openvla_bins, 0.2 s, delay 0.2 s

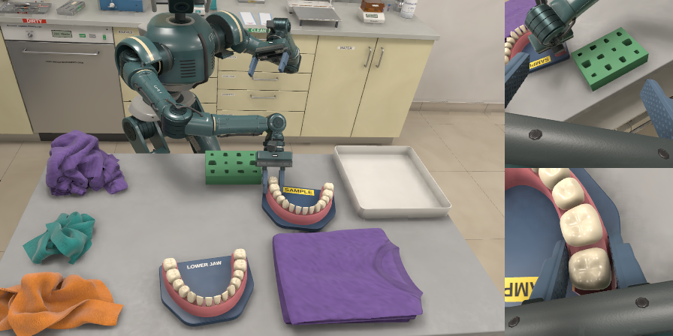R 65 69 1252, -2 100 -2, -99 -2 -10, 37. L 46 -336 1381, -27 87 -41, -84 -1 54, 110. Base. Camera 870, 8 -78 -62

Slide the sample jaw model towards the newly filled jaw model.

121 129 126 128 127 127 63 128 128 128 128 128 128 255 128 128 128
